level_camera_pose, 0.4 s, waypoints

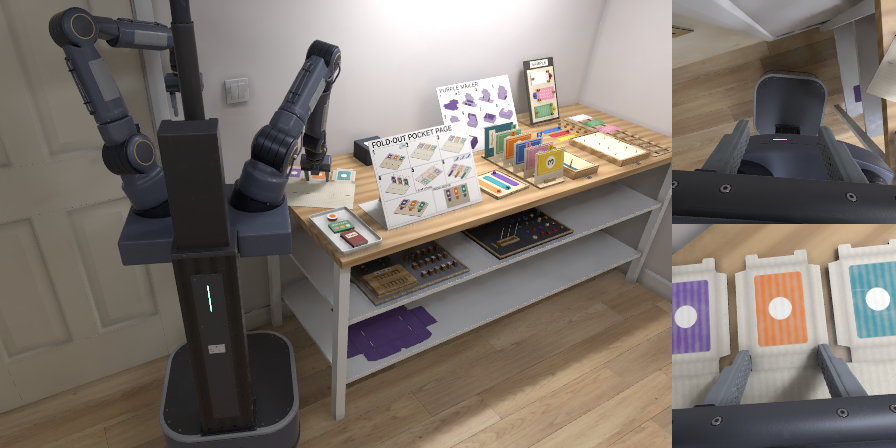R -55 927 1797, 4 88 47, 100 0 -9, 65. L -463 598 1603, 0 100 0, 99 0 15, 65. Base. Camera 945, 1 53 84, 100 -2 0
R486732699504588547600500491065 L384649651500600500599500515065 B500500500

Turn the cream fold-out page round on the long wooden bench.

R504732707525588539584500445059
